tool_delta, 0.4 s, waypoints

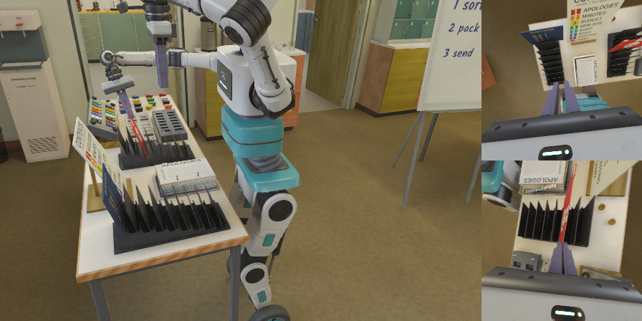R -473 560 1391, 33 91 -23, -91 24 -34, 1. L -214 273 939, 0 100 -1, -35 0 94, 14. Base. Camera 1540, 1 49 87, 100 -3 0

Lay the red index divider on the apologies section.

R532481423498511511499 L500500500500500500500 B500500500
